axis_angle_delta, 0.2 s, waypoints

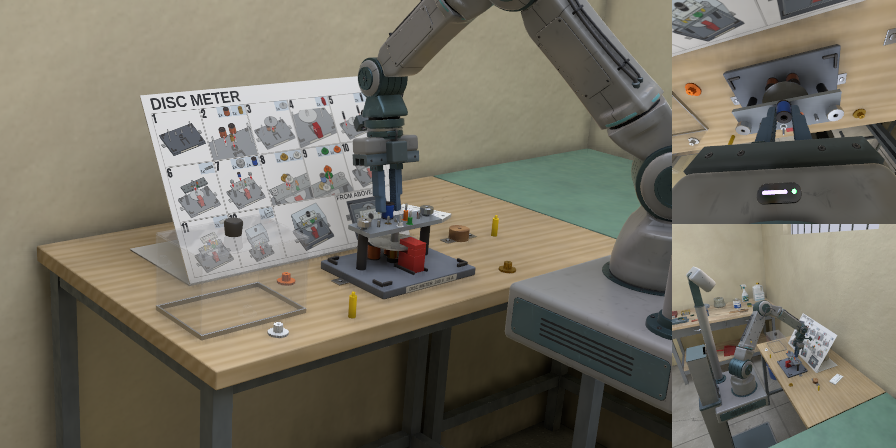R 512 154 115, -20 3 -98, -14 -99 -1, 21. Base. Camera -737 1323 631, 73 -61 -31, -63 -78 5

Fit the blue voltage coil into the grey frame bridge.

position: 0.0 -0.1 -0.1; rotation: -0.83 0.25 -0.50 0.1; gripper: 1.7
base: 0.0 0.0 -0.1
